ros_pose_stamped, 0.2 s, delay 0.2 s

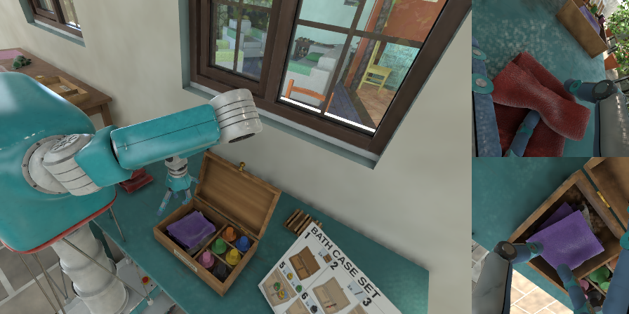R 290 -256 171, 0 0 -100, 3 -100 0, 27, tips 0 -20 123, 96 0 108, 0 20 123, -92 0 112. L 322 108 46, 0 -91 -42, 0 -42 91, 43, tips 0 29 123, 92 0 112, 0 -27 122, -96 0 108. Base. Camera -80 -699 811, 67 42 -61, 59 -80 10
right_pose: {position: {x: 0.2896, y: -0.2565, z: 0.1708}, orientation: {x: 1.000, y: 0.015, z: 0.000, w: 0.001}}
right_gripper: {position: 0.0268}
right_thumb: {thumb_x: 0.0000, thumb_y: -0.0199, thumb_z: 0.1229}
right_index: {index_x: 0.0960, index_y: 0.0000, index_z: 0.1084}
right_middle: {middle_x: 0.0000, middle_y: 0.0203, middle_z: 0.1231}
right_ring: {ring_x: -0.0921, ring_y: 0.0000, ring_z: 0.1121}
left_pose: {position: {x: 0.3224, y: 0.1081, z: 0.0459}, orientation: {x: 0.842, y: -0.001, z: 0.000, w: 0.539}}
left_gripper: {position: 0.0434}
left_thumb: {thumb_x: 0.0000, thumb_y: 0.0295, thumb_z: 0.1230}
left_index: {index_x: 0.0920, index_y: 0.0000, index_z: 0.1122}
left_middle: {middle_x: 0.0000, middle_y: -0.0273, middle_z: 0.1224}
left_ring: {ring_x: -0.0965, ring_y: 0.0000, ring_z: 0.1083}
base: {forward: 0.0000, left: 0.0000, turn_left: 0.000}

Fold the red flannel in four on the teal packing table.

right_pose: {position: {x: 0.2898, y: -0.2563, z: 0.1709}, orientation: {x: 1.000, y: 0.015, z: 0.000, w: 0.001}}
right_gripper: {position: 0.0266}
right_thumb: {thumb_x: 0.0000, thumb_y: -0.0206, thumb_z: 0.1230}
right_index: {index_x: 0.0959, index_y: 0.0000, index_z: 0.1085}
right_middle: {middle_x: 0.0000, middle_y: 0.0202, middle_z: 0.1231}
right_ring: {ring_x: -0.0961, ring_y: 0.0000, ring_z: 0.1082}
left_pose: {position: {x: 0.3228, y: 0.1155, z: 0.0457}, orientation: {x: 0.846, y: -0.001, z: -0.001, w: 0.533}}
left_gripper: {position: 0.0512}
left_thumb: {thumb_x: 0.0000, thumb_y: 0.0292, thumb_z: 0.1230}
left_index: {index_x: 0.0948, index_y: 0.0000, index_z: 0.1095}
left_middle: {middle_x: 0.0000, middle_y: -0.0355, middle_z: 0.1244}
left_ring: {ring_x: -0.0962, ring_y: 0.0000, ring_z: 0.1081}
